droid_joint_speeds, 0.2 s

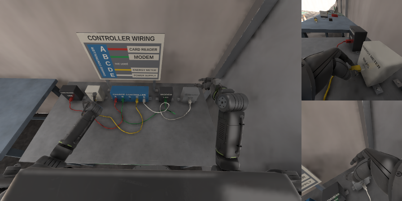R joints 2 12 9 131 19 -69 67, 520 -236 265, 59 61 -53, 72 -69 0, 18, tips 13 18 105, 12 61 105, 5 36 62, -9 34 55, -18 32 50. L joints 6 33 -18 92 -18 -67 138, 538 405 48, 71 0 -70, 5 -100 6, 5, tips 13 -26 104, 13 -49 105, 6 -38 53, -9 -36 47, -18 -35 42. Torso joints 825. Base. Camera 124 2 664, 57 1 -82, 2 -100 0

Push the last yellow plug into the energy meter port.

[0.00, 0.00, 0.00, 0.00, 0.00, 0.00, 0.00, 0.78, 0.000, 0.000, 0.000, 0.000, 0.000, 0.000, 0.000, 0.000, 0.000, 0.000, 0.000, 0.000, 0.000, 0.000, 0.000, 0.03, -0.02, -0.01, -0.03, -0.01, 0.00, -0.01, 1.00, 0.000, 0.000, 0.000, 0.000, 0.000, 0.000, 0.000, 0.000, 0.000, 0.000, 0.000, 0.000, 0.000, 0.000, 0.000, 0.000, 0.000, 0.000, 0.00]
